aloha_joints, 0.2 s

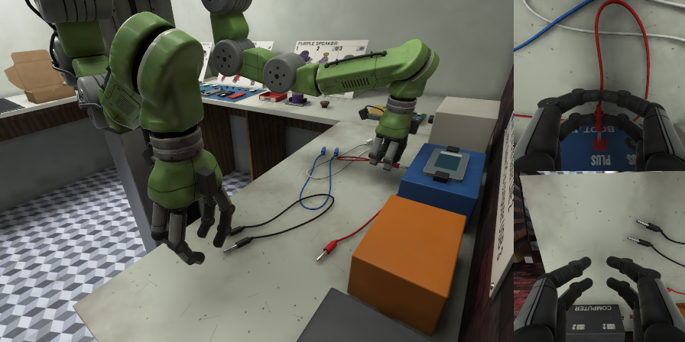R joints 12 -40 96 56 120 148 18, 422 -269 959, 0 0 -100, 0 100 0, 21, tips 18 -19 147, 18 19 147, -18 19 147, -18 -19 147. L joints 6 3 62 38 51 -136 -48, 539 243 889, -8 0 -100, 5 100 -1, 0, tips 18 8 131, 18 -4 131, -18 -11 129, -18 11 129. Torso joints 733. Base. Camera 695 -443 1244, -57 66 -48, 78 63 -7
[0.096, 0.044, 1.077, 0.665, 0.887, -2.376, -0.830, 0.00, 0.018, 0.008, 0.131, 0.018, -0.004, 0.131, -0.018, -0.011, 0.129, -0.018, 0.011, 0.129, 0.208, -0.694, 1.679, 0.981, 2.095, 2.579, 0.316, 0.17, 0.018, -0.019, 0.147, 0.018, 0.019, 0.147, -0.018, 0.019, 0.147, -0.018, -0.019, 0.147, 0.733, 0.000, 0.000, 0.000]

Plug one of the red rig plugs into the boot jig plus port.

[0.095, 0.080, 1.051, 0.650, 0.878, -2.362, -0.838, 0.00, 0.018, -0.010, 0.117, 0.018, 0.022, 0.108, -0.018, 0.014, 0.111, -0.018, -0.013, 0.111, 0.208, -0.691, 1.678, 0.978, 2.095, 2.579, 0.316, 0.17, 0.018, -0.019, 0.147, 0.018, 0.019, 0.146, -0.018, 0.019, 0.146, -0.018, -0.019, 0.146, 0.733, 0.000, 0.000, 0.000]
